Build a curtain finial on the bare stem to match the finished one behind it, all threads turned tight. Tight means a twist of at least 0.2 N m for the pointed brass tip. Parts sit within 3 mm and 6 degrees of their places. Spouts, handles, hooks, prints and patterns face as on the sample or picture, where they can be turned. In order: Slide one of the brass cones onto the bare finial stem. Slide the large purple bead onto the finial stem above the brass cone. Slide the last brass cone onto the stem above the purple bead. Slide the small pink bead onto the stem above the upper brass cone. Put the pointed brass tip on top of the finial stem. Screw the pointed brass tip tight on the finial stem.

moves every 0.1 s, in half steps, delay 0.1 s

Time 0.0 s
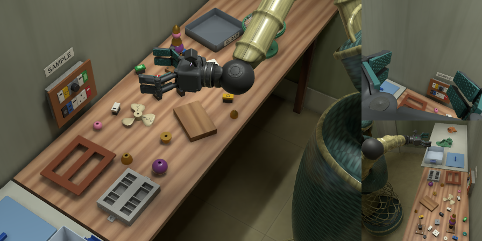C547 R473720501403508524525511596112e595668575

hold
R499504503
R495520513501502493500
R486546534502504484500
R480576556500506474500e489530531
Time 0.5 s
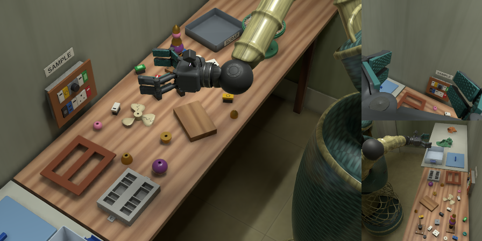C547 R472723503404512525526510596112e595668576

R479606574500508465500e484544544
R482634586500508459500e482554549
R491656591497506451500e485560552
R503672592493504449500e486564554
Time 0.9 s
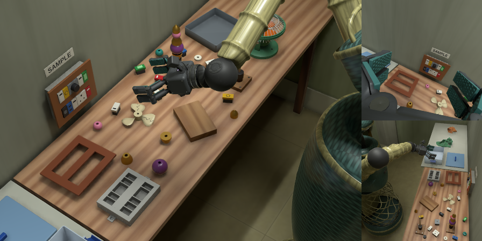C547 R468749520412537530533502594112e592677584

R516680589491502447500e486572554
R529682577489500448500e490572552
R537674567486498452500e492572547
R542654554486498456500e497564543
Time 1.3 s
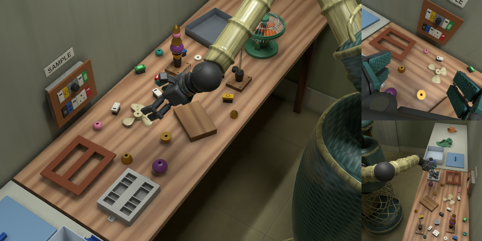C547 R473789538434570526533497594112e589693597

R544634542484498463500
R541612530486498471500
R533580521489498479500
R522548510494498485500
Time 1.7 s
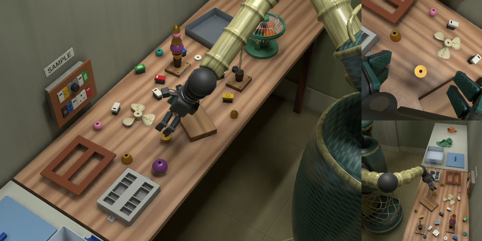C547 R482817547453587516530499595112e589706605

R510520504
R503504501
hold
hold
R493524503500502500460
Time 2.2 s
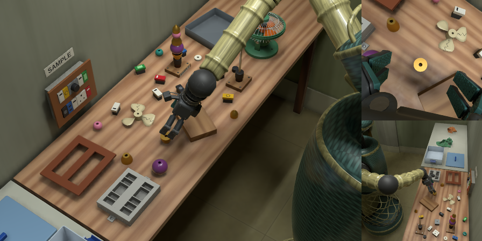C547 R485822548457589513530500596112e589709607

R485548506500502500460
R485556506500500500460
R488546503500500500470
R496524500
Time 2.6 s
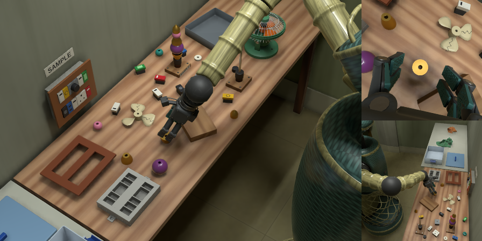C547 R482830549457589514530500595071e584714607

hold
hold
hold
hold
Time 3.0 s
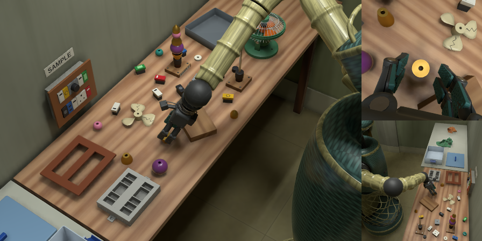C547 R482833549457589514530500595062e583716607

hold
R494518501
R490534502
R490534502
R494524501
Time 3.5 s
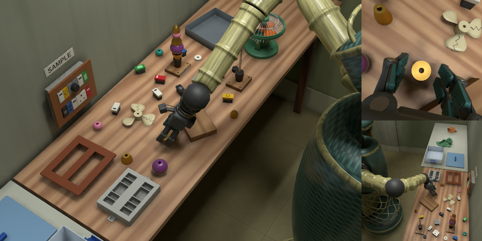C547 R480838549457589514530500595062e581719607

R498512501
hold
hold
hold
R500500500500500500470
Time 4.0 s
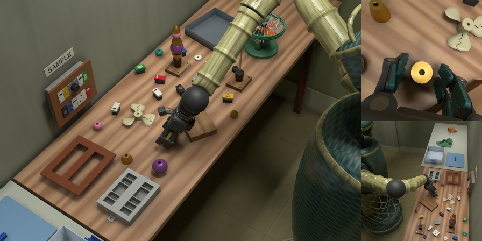C547 R480841550457589514530500595062e579721608

hold
hold
hold
hold
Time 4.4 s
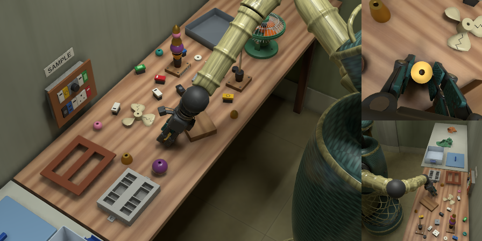C547 R480841550457589514530500595038e579721608

hold
R500482500
R503452501
R516428513500502500500
R538420527500504500500
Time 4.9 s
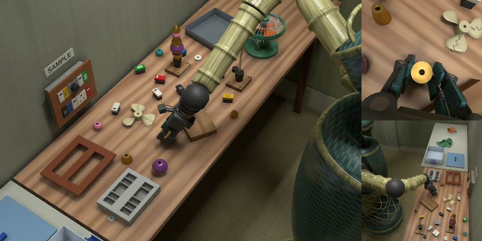C547 R480836550457589514530500595038e581718607

R554428540500508500500
R564442549500514500500
R570454553500518500500
R576460557500520500500
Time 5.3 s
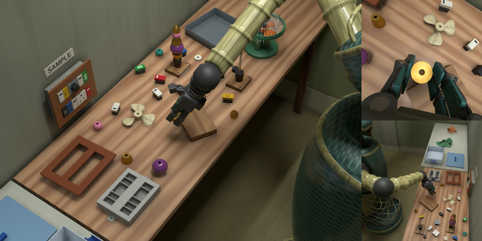C547 R491821558457589516537500593038e599709610

R578464556500520500500
R580466555501520497500e599498519
R580468555501522497500
R580470555500524500500
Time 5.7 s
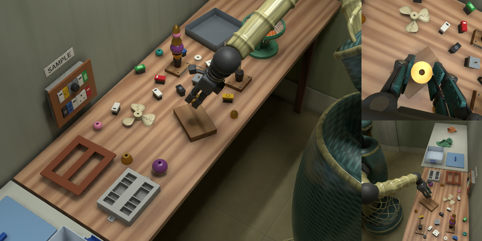C547 R508813570460589522550500587038e621707615

R582468554500524500500
R582466554501524497500
R581466552501522497500
R578462551502522499500
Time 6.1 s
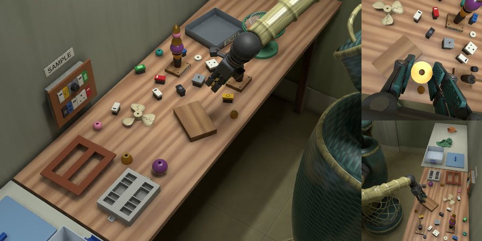C547 R526806582465589529564501577038e645708617

R577460552502522499500
R573456554500520500500
R568452558499518498500e602546494
R562448563501518497500e586548494
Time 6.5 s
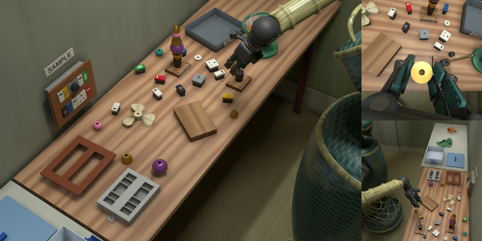C547 R543797594469589534575501566038e670715615

R543452564502514499500e564538492
R518462558502506499500
R503476542
R498488520
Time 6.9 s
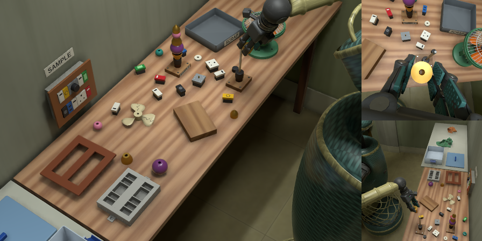C547 R553787607473589536581501559038e685724614

hold
hold
hold
hold
